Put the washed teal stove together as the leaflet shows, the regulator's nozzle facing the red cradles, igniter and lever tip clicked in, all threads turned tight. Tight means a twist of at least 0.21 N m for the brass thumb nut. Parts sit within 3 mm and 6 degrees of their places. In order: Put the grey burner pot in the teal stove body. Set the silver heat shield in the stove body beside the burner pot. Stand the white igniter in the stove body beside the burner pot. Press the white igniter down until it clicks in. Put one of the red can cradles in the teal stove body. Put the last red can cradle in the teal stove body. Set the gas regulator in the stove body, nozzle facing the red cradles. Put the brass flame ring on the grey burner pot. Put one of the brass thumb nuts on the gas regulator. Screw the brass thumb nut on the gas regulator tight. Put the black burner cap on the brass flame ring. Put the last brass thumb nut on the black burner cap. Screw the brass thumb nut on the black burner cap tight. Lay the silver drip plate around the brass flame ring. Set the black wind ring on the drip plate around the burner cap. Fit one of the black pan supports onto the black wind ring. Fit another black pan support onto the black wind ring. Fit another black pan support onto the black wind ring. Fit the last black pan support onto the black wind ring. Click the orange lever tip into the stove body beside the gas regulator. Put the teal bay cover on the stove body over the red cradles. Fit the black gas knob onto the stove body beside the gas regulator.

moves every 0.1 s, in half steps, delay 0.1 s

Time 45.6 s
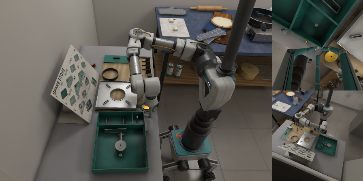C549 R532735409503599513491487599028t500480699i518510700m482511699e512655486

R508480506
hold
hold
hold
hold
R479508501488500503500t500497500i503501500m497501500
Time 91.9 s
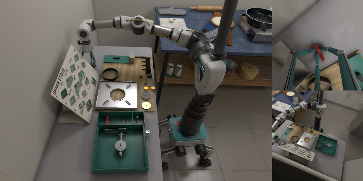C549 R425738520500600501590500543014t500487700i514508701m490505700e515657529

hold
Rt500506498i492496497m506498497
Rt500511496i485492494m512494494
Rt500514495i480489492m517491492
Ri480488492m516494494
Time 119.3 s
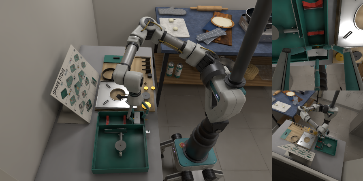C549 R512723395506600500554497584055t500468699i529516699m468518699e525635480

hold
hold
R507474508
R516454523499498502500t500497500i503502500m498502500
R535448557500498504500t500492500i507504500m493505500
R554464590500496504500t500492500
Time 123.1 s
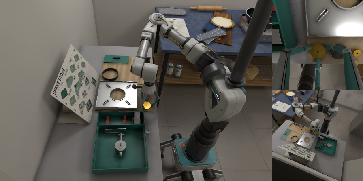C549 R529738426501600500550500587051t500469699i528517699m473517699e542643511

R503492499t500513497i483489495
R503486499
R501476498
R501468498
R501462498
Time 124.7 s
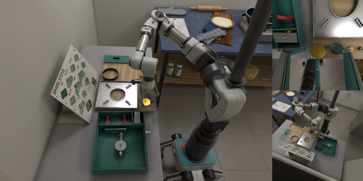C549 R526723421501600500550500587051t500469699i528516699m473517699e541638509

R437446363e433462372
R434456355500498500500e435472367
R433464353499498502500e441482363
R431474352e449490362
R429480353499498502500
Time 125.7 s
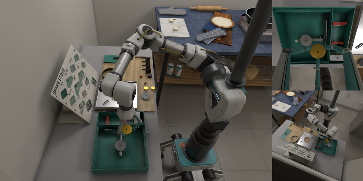C549 R499712365502600501547498588051t500469699i528516699m473517699e520631453

R468526429
R481522460
hold
R499502493i482490495m516489496
hold
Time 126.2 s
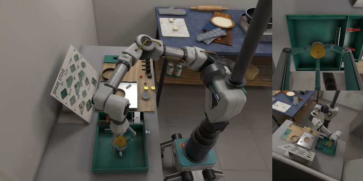C549 R493716353501600501546499589051t500469699i528516699m473517699e518635438

R503498499499500502500
hold
hold
hold
R502510496500498500500
R502522496i483488495m518490496
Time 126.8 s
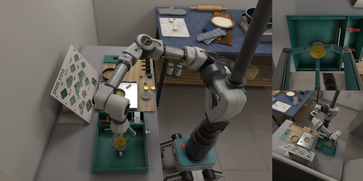C549 R493716353500600500546500589051t500469699i528517699m472516699e518635438

R501522498
R501514498
hold
hold
hold
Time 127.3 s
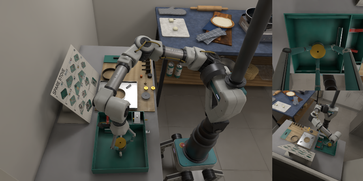C549 R493719353500600500546500589051t500469699i528516699m473516699e518637438

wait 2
R503510499
R503524499
R503532499
R503530499t500510498i487492496m513492496
R503518499t500503499i496497499m504497499
R503508499t500499500i501500500m499500500
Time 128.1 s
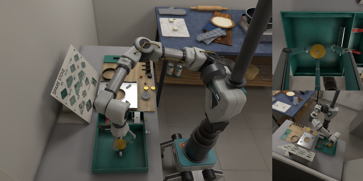C549 R493724353500600500546500589051t500469699i528516699m473516699e517639438

Rt500499500i501501500m499501500
Rt500499500i501501500m499501500
Rt500498500i502501500m498501500
Rt500495500i504502500m495503500
Rt500495500m496502500
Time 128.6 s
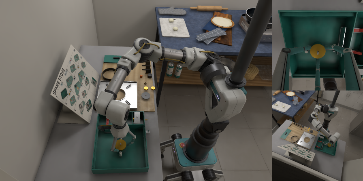C549 R493725353500600500546500589056t500466699i530518699m470518700e517640438

hold
Rm499500500
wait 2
R505470504t500499501e505482509
R507442517500496500500t500502501i498499501m502499500
R520424552500490500500t500508500i493496500m507496500
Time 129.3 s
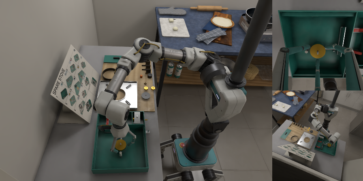C549 R493725353500600500546500589065t500461699i534520699m466520700e517639438

R533424589500482500500t500512500i490494500m510494500
R545438624500476500500t500504499i495497499m505497499
R551454644500472500500t500508498i490494497m510494497
R556470651501470498500t500503500i498499500m502499500e530484654
R555482653501470498500t500504500i496498500m504498500
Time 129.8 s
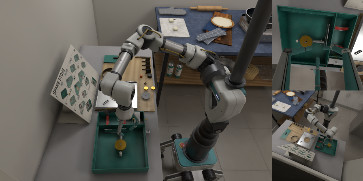C549 R499711370499600499535501594041t500472699i523513698m477513698e520631457

R555490653503470499500t500499501i502501502m498501502
R556496656503470499500
R556504656503470499500
R555508653501470498500e575530649
R555512653501470498500e586536645
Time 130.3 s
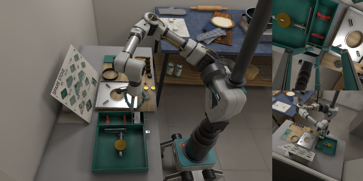C549 R510710405499600499512501599039t500474699i522513700m477513700e533633495

R555516653503470499500e596542642
R555522653503470499500e606554635
R556528651503470499500e617560630
R553536648503470499500e625572622
R551542644503472499500e634574609
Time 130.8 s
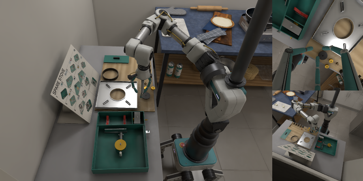C549 R520714433499600499494501600039t500474699i522513700m477513700e549640518

R550554632503474499500e633576593
R544562616503478499500e625572573
R533566584501482498500e596556550
R521560552e566544529
R512540526
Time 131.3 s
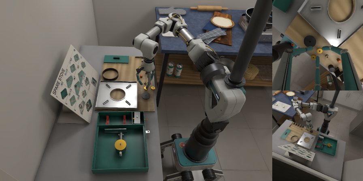C549 R529725459500600499476501597039t500474699i522513700m477513700e574654536

hold
R504506502
R503500499502500501500
hold
hold
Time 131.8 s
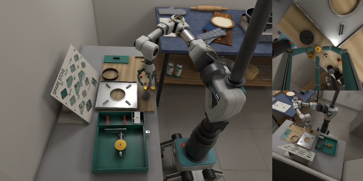C549 R530730463500600500474500597039t500474699i522513700m477513700e578657537

R501514498
R499528497
R499538497
R501536498500498500500
hold
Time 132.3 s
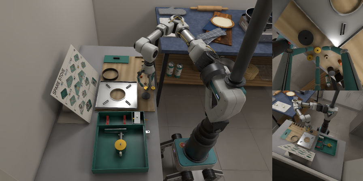C549 R530734463500600500474500597039t500474699i522513700m477513700e578658537

R503512499
R502502496
Rt500502500i497498500m503498500
Rt500505500i495497500m505497500
Ri495497500m505497500
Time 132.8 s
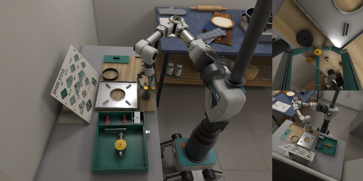C549 R530737463500600500473500596038t500475699i522513700m478513700e578659537

Rt500504500i495497500m505497500
Rt500504500i495497500m505497500
Rt500504500i495497500m505497500
Rt500501500i498499499m502499499
Rt500504499i493496497m507496497
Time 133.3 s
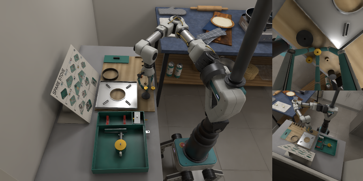C549 R530737463500600500473500596024t500481700i516509700m484509701e577659537

Rt500508497i488493495m513493495
Rt500511496i485492494m516491494
R503496499
R503492499
R503486499i485493495
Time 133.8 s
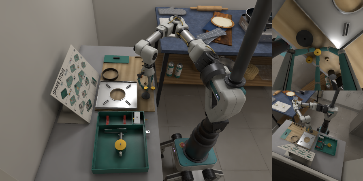C549 R530737463500600500473500596021t500483699i515508699m485509700e577659537

R501476498
R501466498
R501462498
R503462499
R504472497
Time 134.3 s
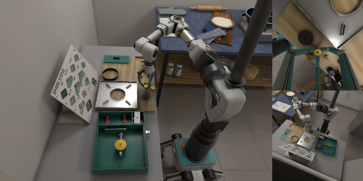C549 R530732463500600500473500596021t500483699i514508699m485509700e578658537

hold
hold
hold
hold
R495478478500484500500
R489460453500466500500
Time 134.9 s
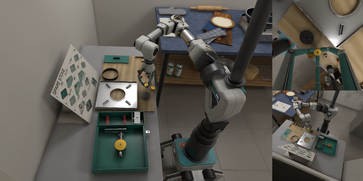C549 R530729463500600500472500596021t500483699i514508699m485509700e577657537

R482446414500436500500e415450459
R474444383502412501500e388436433
R471448362500394500500e372434416
R470454350500386500500e368440401
R469462348500382500500i485494495e377452390
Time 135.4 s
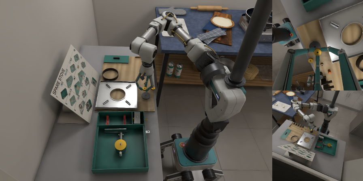C549 R524719441500600501424500565021t500483699i514508699m485509700e555645523

R468466345498380499500e384460382
R467472342498378499500
R468476345498380499500
R470484350498384499500
R473494363497394501500e428500381
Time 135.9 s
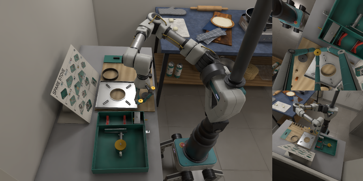C549 R518714413501600501400501495021t500483698i514509699m485509700e535639502

R479506390497414501500
R485516420497438501500
R491514454499462502500
hold
R502502492
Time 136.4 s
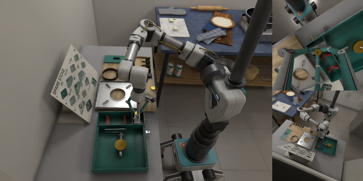C549 R514716395500600501415501447021t500483698i514509699m485509700e524640482

hold
hold
hold
R504512497497502501500
R504522497t500508498m516492494
R504524497
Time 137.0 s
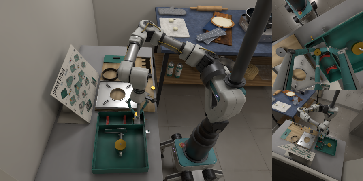C549 R514717394500600500416500446021t500483698i514509699m485509700e524640482

R503514499
hold
hold
hold
R503502499
R501506498500508500500
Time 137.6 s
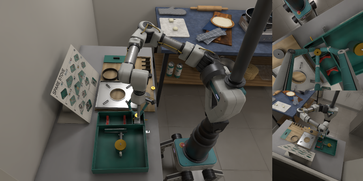C549 R514720394500600499415499447021t500483699i514509699m485509700e524642483

R501506498501548498500e501496498
R502504496501596498500
R502500496501632498500
R502500496500650500500e505480498
R501500498500654500500
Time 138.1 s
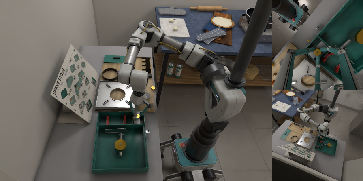C549 R514721394500600500401500484021t500483699i514508699m485509700e524641482

R501498498500656500500
R501500498500656500500e508476502
R501500498500658500500
R501500498500658500500i484495495m516491494
R501498498500658500500e509472500
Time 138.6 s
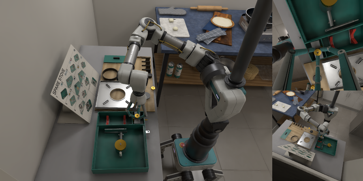C549 R514721394500600499439500579021t500483699i515508699m485509699e525635482

R500500500500656500500
R502498501500656500500
R503500499500656500500e512468494
R502500501500658500500
R503498499500658500500
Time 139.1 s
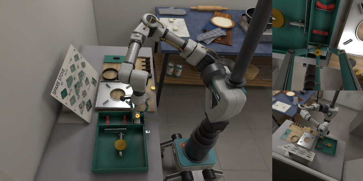C549 R514721395500600499541501591021t500483699i514508699m485509699e527630481

R503498499500658500500
R503500499500658500500e513466495
R503500499501656498500
R503498499501656498500i484496495m515490494e516460490
R503500499500656500500
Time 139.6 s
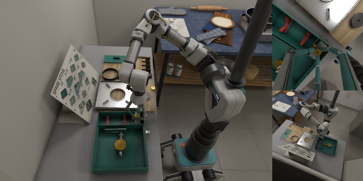C549 R514721395500600500600500505021t500483699i514508699m485509699e529622478

R503498499500658500500
R505500498500658500500e520456481
R504500497500658500500
R504500497500650500500t500506498i488496497m512493496
R504498497500608500500t500502499i496499499m504498499
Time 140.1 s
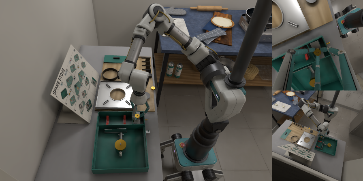C549 R514721395500600500551500414021t500483699i514509699m485509699e533613474

R503498499500562500500t500499500i501500500m500501500
Rt500499500i501501500m499501500
Rt500498500i501502500m499500500
Rt500497500i502502500m498500500
Ri502502500m497501500
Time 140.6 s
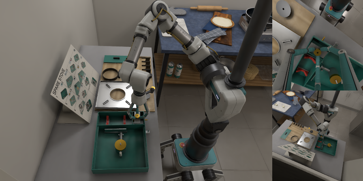C549 R514721395500600500505500400026t500481699i516510700m483511700e535609472

hold
R501498498500492500500i502501500
R501498498500450500500t500499501
R501498498500402500500t500498501i502500500
R501498498500364500500e479544525
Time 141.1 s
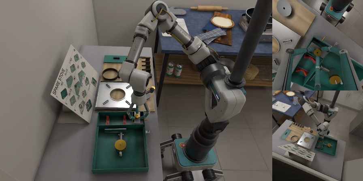C549 R514721395500600500518500402032t500478699i519512700m480512700e534611473

R501498498500348500500
R501496498500344500500
R501498498499342502500
R500498500501340503500e482548520
R501498498501340503500
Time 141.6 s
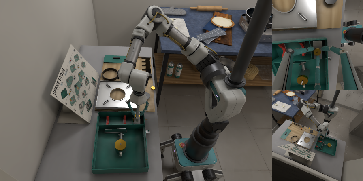C549 R514721395500600499590499456034t500477700i520512700m480512700e531619477

R501498498502340501500e486536511
R502498496500340500500
R501498498500340500500
R502498496500340500500e488538516
R502498496499340502500
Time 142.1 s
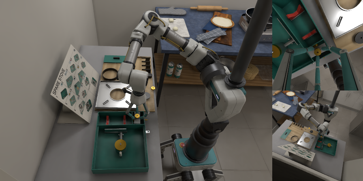C549 R514721395500600500572500569034t500477700i520512700m480512700e527628480

R504498497499342502500
R504498497499342502500e491532509
R503498499502340501500
R504498497502340501500
R503498499500340500500e493532510
